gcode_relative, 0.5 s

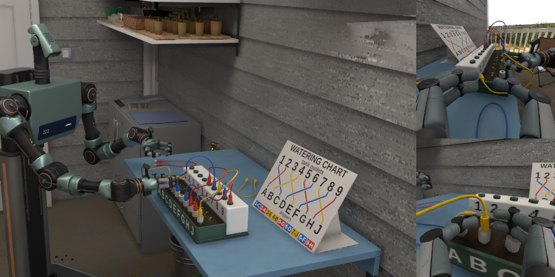R 691 29 106, 38 92 0, 92 -38 9, 23, tips 0 -20 129, 12 19 130, -12 19 130. L 571 162 147, 89 -45 -12, -46 -88 -9, 22, tips 0 20 129, 12 -19 130, -12 -19 130. Base. Camera 1704 -1625 842, -44 85 -28, 89 46 2

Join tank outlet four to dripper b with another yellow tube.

T1 G91 G1 X0.1 Y0.4 Z0.0 A0.0 B0.0 C0.0 S10.9
T1 M100 (thumb) 0.0 6.1 0.0
T1 M100 (index) 0.0 -6.4 0.1
T1 M100 (middle) 0.0 -4.7 0.0
